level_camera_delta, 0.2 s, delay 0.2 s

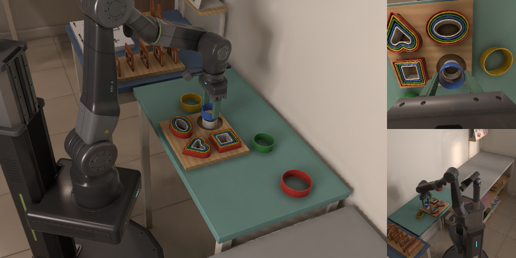R 89 807 1084, 0 100 0, -41 0 91, 58. Base. Camera 877, 3 64 77, 100 -4 0

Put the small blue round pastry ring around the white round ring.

R500518500500500500490
